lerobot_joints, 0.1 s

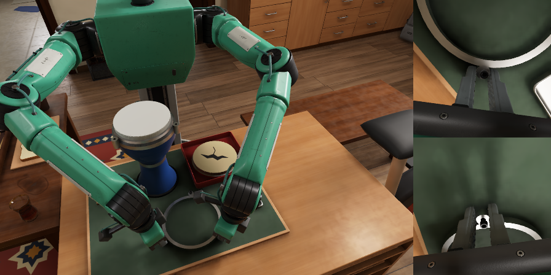R joints 94 17 -116 66 -63 63 110, 704 -57 24, -7 21 -98, -94 -35 0, 17. L joints 94 14 -119 55 -58 71 83, 732 117 25, -13 -15 -98, -77 63 0, 17. Torso joints 564. Base. Camera 1113 7 753, -72 14 -68, 23 97 -4
{"right_j1.pos": 93.6, "right_j2.pos": 16.6, "right_j3.pos": -116.5, "right_j4.pos": 65.8, "right_j5.pos": -62.6, "right_j6.pos": 62.8, "right_j7.pos": 109.8, "right_grip.pos": 15, "left_j1.pos": 93.5, "left_j2.pos": 13.7, "left_j3.pos": -119.3, "left_j4.pos": 54.8, "left_j5.pos": -58.3, "left_j6.pos": 70.7, "left_j7.pos": 83.2, "left_grip.pos": 15, "t1.pos": 563.8, "forward.pos": 0.0, "left.pos": 0.0, "turn_left.pos": 0.0}

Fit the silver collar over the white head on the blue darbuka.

{"right_j1.pos": 93.7, "right_j2.pos": 16.6, "right_j3.pos": -116.4, "right_j4.pos": 65.8, "right_j5.pos": -62.5, "right_j6.pos": 62.9, "right_j7.pos": 109.8, "right_grip.pos": 0, "left_j1.pos": 93.8, "left_j2.pos": 13.5, "left_j3.pos": -119.9, "left_j4.pos": 54.7, "left_j5.pos": -57.7, "left_j6.pos": 70.6, "left_j7.pos": 83.0, "left_grip.pos": 0, "t1.pos": 563.8, "forward.pos": 0.1, "left.pos": -0.1, "turn_left.pos": 0.0}
